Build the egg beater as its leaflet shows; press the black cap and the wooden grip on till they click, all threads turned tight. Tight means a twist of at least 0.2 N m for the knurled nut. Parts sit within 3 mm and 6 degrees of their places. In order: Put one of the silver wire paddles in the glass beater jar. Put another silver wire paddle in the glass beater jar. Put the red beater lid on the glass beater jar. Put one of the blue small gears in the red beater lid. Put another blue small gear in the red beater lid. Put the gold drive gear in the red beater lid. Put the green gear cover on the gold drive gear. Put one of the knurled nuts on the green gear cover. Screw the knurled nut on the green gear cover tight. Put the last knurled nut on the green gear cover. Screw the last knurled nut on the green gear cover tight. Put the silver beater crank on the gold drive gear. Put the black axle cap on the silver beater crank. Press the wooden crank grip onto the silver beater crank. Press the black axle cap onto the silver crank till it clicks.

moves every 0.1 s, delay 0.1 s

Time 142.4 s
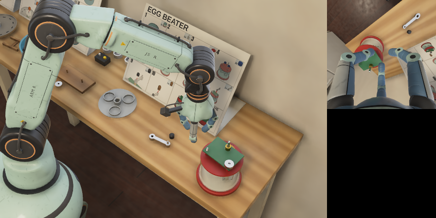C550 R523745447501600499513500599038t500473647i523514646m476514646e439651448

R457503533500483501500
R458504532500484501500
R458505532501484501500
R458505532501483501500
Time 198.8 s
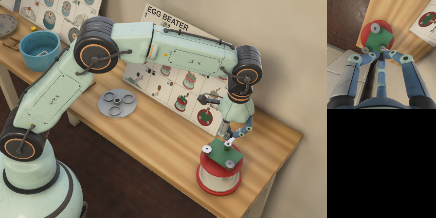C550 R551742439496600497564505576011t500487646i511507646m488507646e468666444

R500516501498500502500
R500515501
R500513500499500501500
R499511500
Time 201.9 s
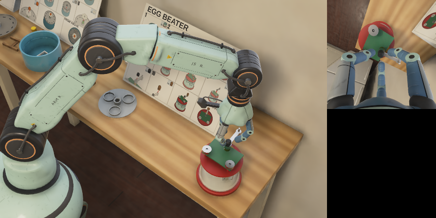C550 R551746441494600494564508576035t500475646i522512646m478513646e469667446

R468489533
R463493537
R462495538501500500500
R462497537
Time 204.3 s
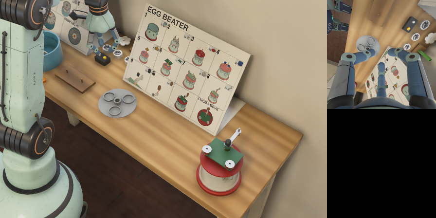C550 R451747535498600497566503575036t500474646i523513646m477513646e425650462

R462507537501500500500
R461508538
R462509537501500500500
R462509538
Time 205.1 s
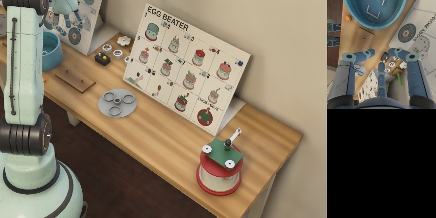C550 R416753567500600498567502574036t500474646i523513646m477513646e418661487

R463512536
R462514537
R462515537501501500500
R463517536
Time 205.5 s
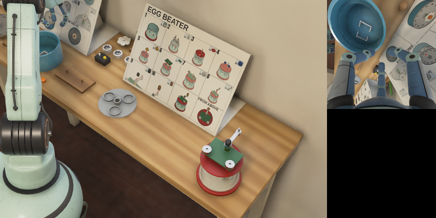C550 R397759585500600499567501574036t500474646i523513646m477513646e408676505

R465519535
R467523532
R472525527
R483524517
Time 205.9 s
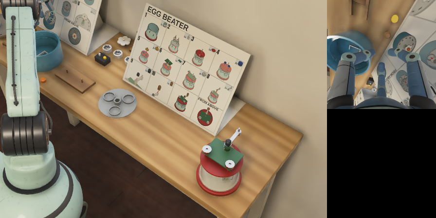C550 R383767598500600499568501573036t500474646i523513646m477513646e401689515

R493519508
R499510503
R500503501501500500500
hold
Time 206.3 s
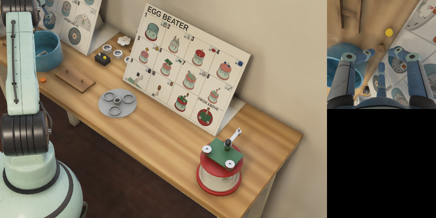C550 R378775602500600499568500573036t500474646i523513646m477513646e398698519

R500500500
hold
hold
R501508500
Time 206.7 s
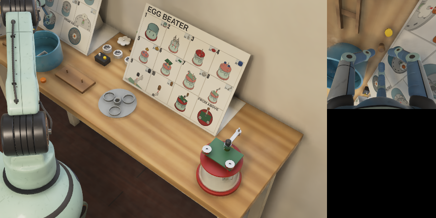C550 R378775602500600500568500573036t500474646i523513646m477513646e398698519

R501516500
R500520500
R500521500
R500520499
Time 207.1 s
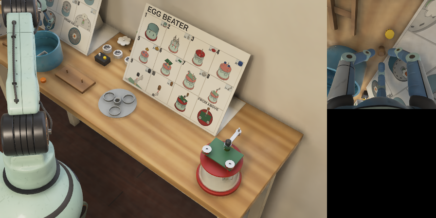C550 R379782603500600500568500573036t500474646i523513646m477513646e398699520

R500517500t500505500i495498500m504497500
R500510500t500511500i490495500m510494500
R500505500t500511500i490495500
Rt500501500i498499500m502499500
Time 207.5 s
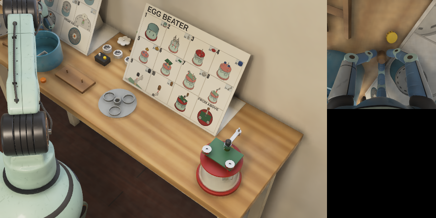C550 R379788602500600500568500573019t500483646i516509647m484509647e398702521

Rt500506497i492495496m508495496
Rt500511494i485491491m515491491
Rt500516492i480489488m520489488
Rt500514493
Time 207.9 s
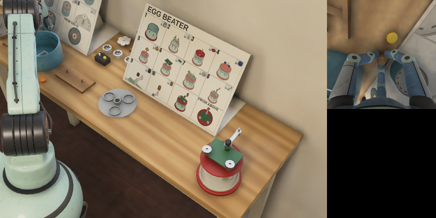C550 R379788602500600500568500573015t500485645i514508646m486507645e398702521

Rm518491490
hold
Ri482489489
R500498500
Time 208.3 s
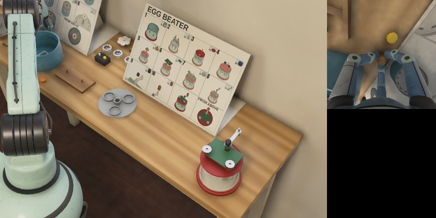C550 R379788602500600500568500573014t500486645i514508645m487507645e398702521

R500490500
R502480499
R507468494500499500500
R512458489
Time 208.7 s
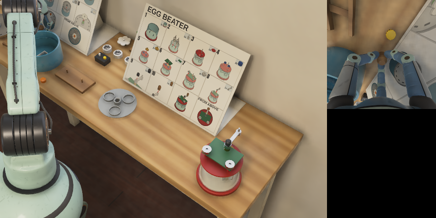C550 R379782602500600500568500574014t500485645i514508646m487507645e398700520

R520456483500498500500
R526459478500496500500
R531464474499496500500
R534468471499496500500m518492490
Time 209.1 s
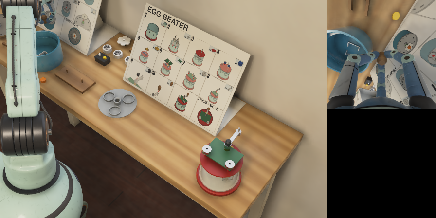C550 R389763594500600501564499577014t500485645i514508646m487507645e404684512

R536472470499496500500
R537475468499496500500
R539478467499496500500
R539480467499497500500
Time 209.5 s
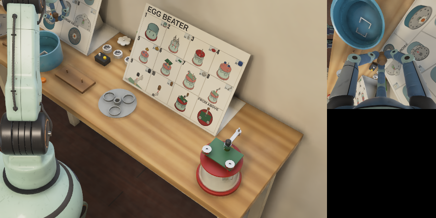C550 R405751580500600501560499580014t500485645i514508646m487507645e413669498

R540482467499496500500
R541483466499496500500
R540485466499496500500
R540487466499496500500
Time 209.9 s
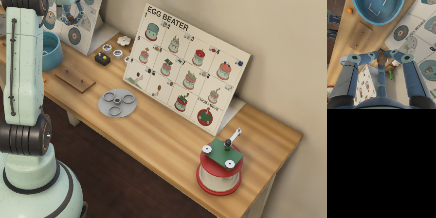C550 R423744565499600501555500584014t500486645i514508646m487507645e420659483

R541488466499496500500
R542488465499497499500
R541489465499497499500
R541490465499496500500
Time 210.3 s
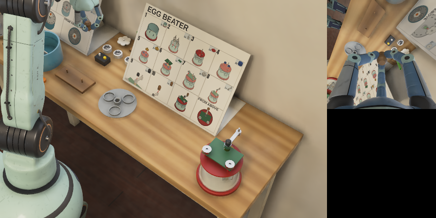C550 R441738550499600501550500587014t500486645i514508646m487507645e424653470

R542491465499496500500
R542492465499496499500
R542493465499496499500i481490488m518493490
R542493465499496500500
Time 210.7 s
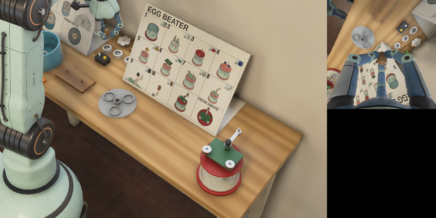C550 R461734533498600500544500590014t500486645i514508646m487507645e425649458

R543494465499496500500
R542495465499496499500
R542495465499496499500
R542496465499497500500
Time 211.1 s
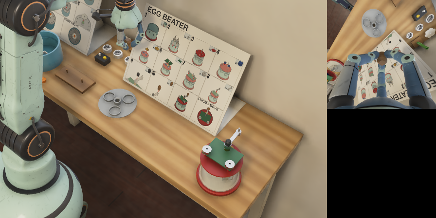C550 R478732519498600500539500592014t500486645i514508646m487508645e425649455

R543497465500497500500
R543497464500496499500
R543498464499496499500
R543499465499496500500
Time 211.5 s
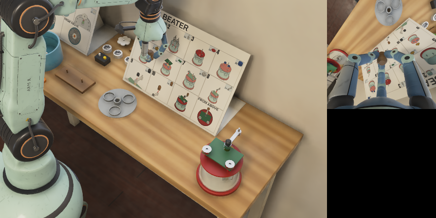C550 R496730504498600501534500594014t500486645i514508646m487508645e428649454

R543499465499496500500
R543500464499496499500
R543500464499496499500
R543501464499496499500
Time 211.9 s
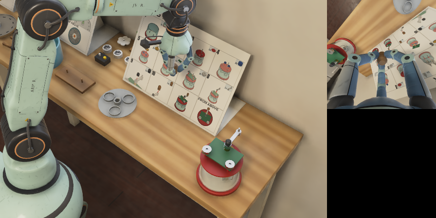C550 R517730486497600500527500596014t500486645i514508646m487508645e440652455

R543502465499497500500
R543503464500497500500
R543505464500496499500
R542505465499496499500
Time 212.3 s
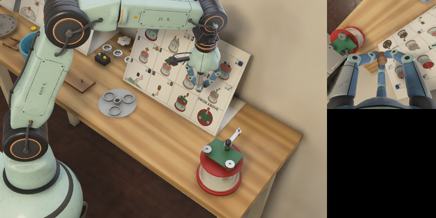C550 R536731471497600500521500598014t500486645i514508646m487508645e454658454

R541506465499496500500
R541509465
R538513467500499499500
R533515472
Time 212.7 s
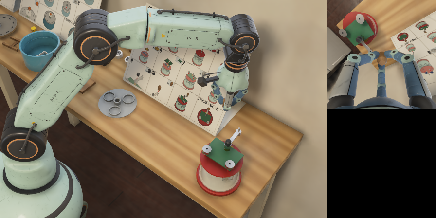C550 R554734456497600500518501598014t500486645i514508646m487508645e470668449

R522516481
R511515491
R504508498
R501503500
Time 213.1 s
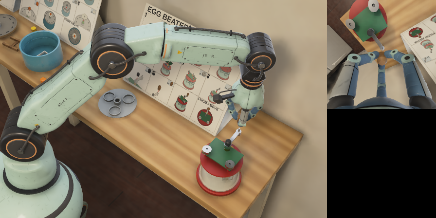C550 R560740451497600500517500598014t500486645i514508646m487508645e476673447

hold
Rt501512494i480490488
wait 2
R500507500
R499514501
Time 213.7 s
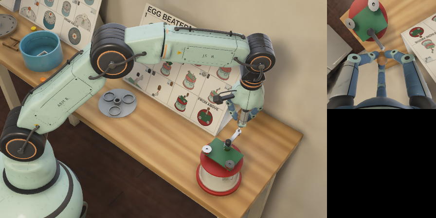C550 R561741451498600500518501598014t500486645i514508646m487508645e476673447

R499517501
R500517501
R500515501
R500512500
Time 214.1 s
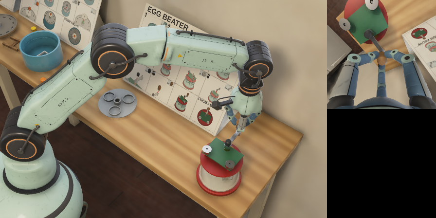C550 R560747451497600500518501598014t500486645i514508646m487508645e476674447

R499507500
hold
hold
R500502499500500500500
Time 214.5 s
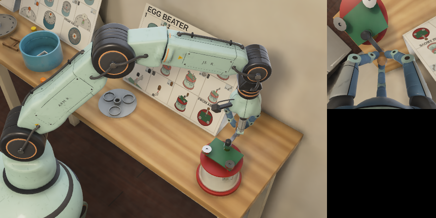C550 R560750452498600500518500598014t500486645i513508645m487508645e476674448

R500501499500500499500
hold
hold
hold
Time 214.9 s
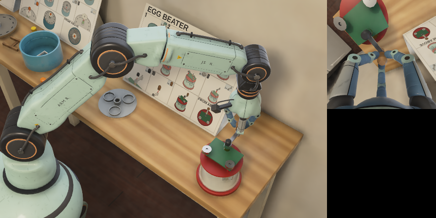C550 R560749451499600500518500598014t500486645i514508646m487508645e476673448

R499501499
hold
R499502498
hold
hold
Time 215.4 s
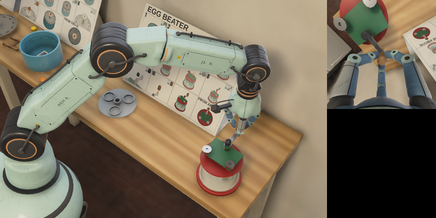C550 R560750451499600500518500598014t500486645i513509646m487508645e476673448

R500502498
hold
R500502499t501511495
hold
R500502500
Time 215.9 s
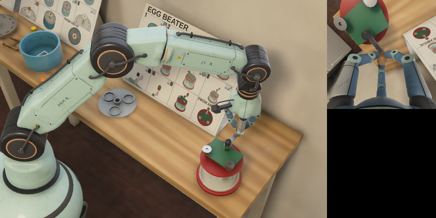C550 R561750451499600500518500598014t500486645i513509646m487508645e476674448

R500501500
hold
R499500500
hold
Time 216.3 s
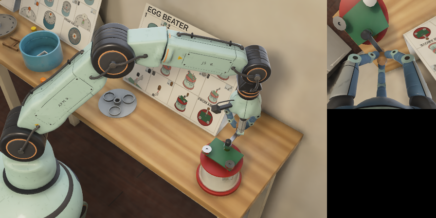C550 R561750451499600500518500598014t500486645i514508646m487508645e476674448

R498500500
hold
R499500499
R499500498
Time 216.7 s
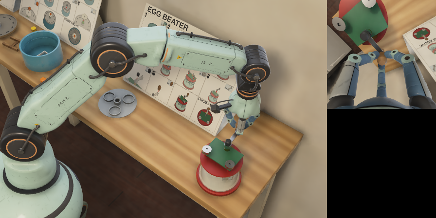C550 R560750452499600500518500598014t500486645i513508646m487508645e476673448

R500500497
hold
hold
R500501498
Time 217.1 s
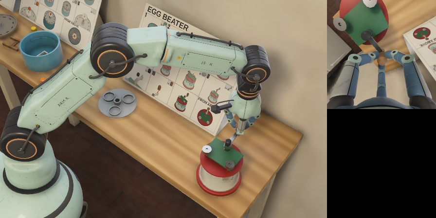C550 R560750451499600500518500598014t500486645i513509646m487508645e476673448

R501501498
R501500499
R500500500
R500500501
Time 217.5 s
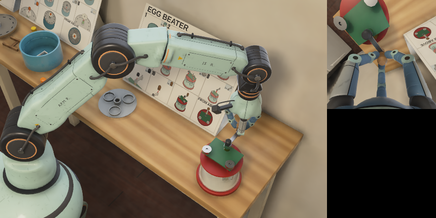C550 R561750451499600500518500598014t500486645i513509646m487508645e476674447

R500500501
R499500501
R498500501
R498500501
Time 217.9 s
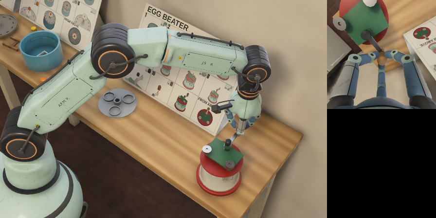C550 R560750451499600500518500598014t500486645i513509646m487508645e476674448

R498500500
R499500499
R499500498
R499501497t501511494m519493489
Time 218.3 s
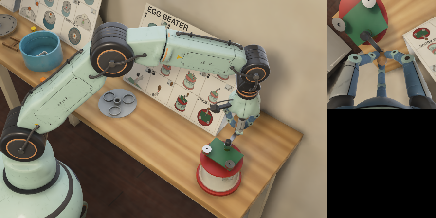C550 R560750452499600500518500598014t500486645i513509646m487508645e475673448

R500501497
R501500497
R501500497t501510495
R500501499
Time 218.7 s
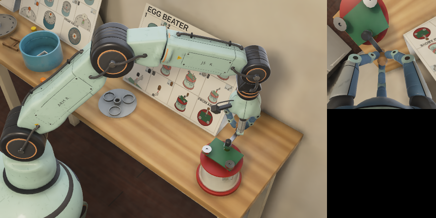C550 R560750451499600500518500598014t500487645i513509646m487509646e476673447

R499502501
hold
hold
hold
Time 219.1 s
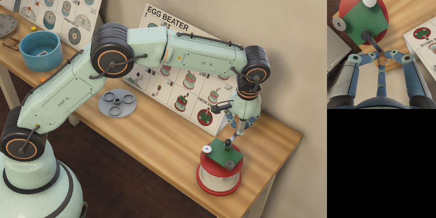C550 R560750451499600500518500598014t500487645i513509646m487509645e476674448

hold
R500502500497500502500t501513492i475485482m522491486
R501504500495500504500t501522486i467480471m532485476
R501506500496500503500t501523485i466480469m533484474
R500506500497500502500t501524485i464479468m534483473
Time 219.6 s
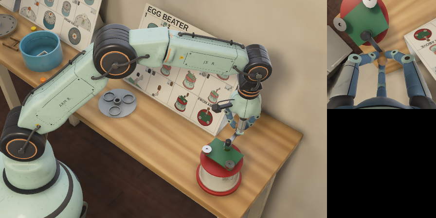C550 R561751451496600496518504598013t500487645i513509645m487508645e478676448

R499506500t501524485i464479467
R499508500t501524485m534483472
R499510499t501524484i465480468
R499511499t501524485
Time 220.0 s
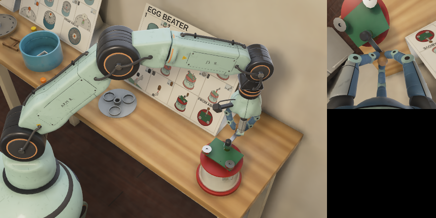C550 R560753451495600494517507598013t500488644i513509645m488508645e479677449

R499509499t501524484i465479468m535483471
R500509499500500501500t500525483i465478470m533479470
hold
hold
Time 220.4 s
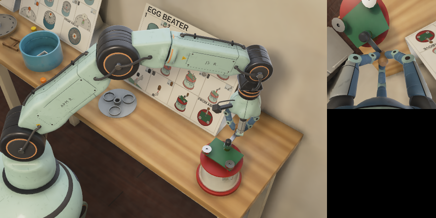C550 R560753452494600494517507598012t500488644i514509645m488508645e479677449

R500504499
R500500499
R501496497503503497500
R501495496506506495500
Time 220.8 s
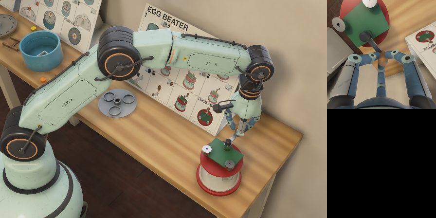C550 R561753451494600494518507598012t500488644i513509645m487506645e478676449

R500496497504505496500
hold
hold
Rt500520488i472482479m528486480
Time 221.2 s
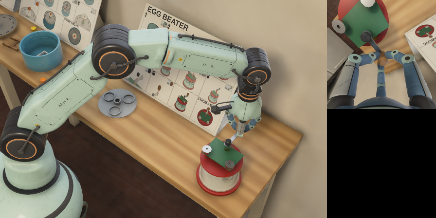C550 R561752451499600499523501597012t500488644i513510645m487506644e476674447

R500500500t500507497i489493495m511495495
Rt500499500i501500500m499500500
Rt500497500i502501500m498501500
Rt500495499i504502499m497502499
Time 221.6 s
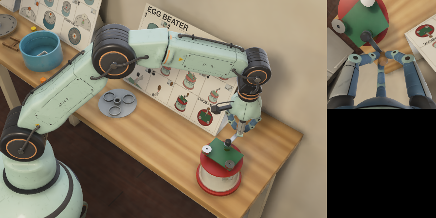C550 R561752451499600499523501597015t500487645i514510646m486507646e477674448

Rt500490501i507503500m494505500
Rt500490502i508503501m492506501
Ri505501501m495504501
hold
